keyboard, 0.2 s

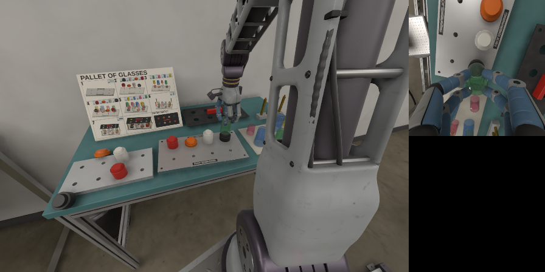R 94 347 532, 0 100 0, -45 0 89, 18, tips 19 -17 145, 18 17 146, -18 17 146, -18 -17 145. Base. Camera 467, 0 64 77, 100 0 0

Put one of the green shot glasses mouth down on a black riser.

> f1 x15 index 1 1 0 middle 1 0 0 ring 1 -1 0
